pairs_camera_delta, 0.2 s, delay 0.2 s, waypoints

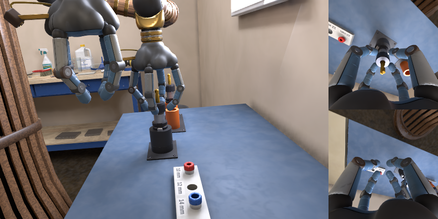R -140 -36 476, 9 96 28, 42 -29 86, 32, tips 0 -26 179, 26 0 179, 0 26 179, -26 0 178. L -18 -13 705, 8 96 28, -97 1 24, 50, tips 0 35 179, 35 0 179, 1 -35 178, -35 0 179. Camera 330, -9 -96 -28

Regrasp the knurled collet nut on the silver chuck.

R: position x=+0 y=+0 z=-1 rotation rx=-0.1 ry=-0.1 rz=+0.2 grip=+1 index index_x=+0 index_y=+0 index_z=+0 middle middle_x=+0 middle_y=+0 middle_z=+0 ring ring_x=+0 ring_y=+0 ring_z=+0 | L: position x=+0 y=+0 z=+0 rotation rx=-3.7 ry=-42.5 rz=-12.9 grip=+1 thumb thumb_x=+0 thumb_y=+0 thumb_z=+0 index index_x=+0 index_y=+0 index_z=+0 middle middle_x=+0 middle_y=+0 middle_z=+0 ring ring_x=+0 ring_y=+0 ring_z=+0
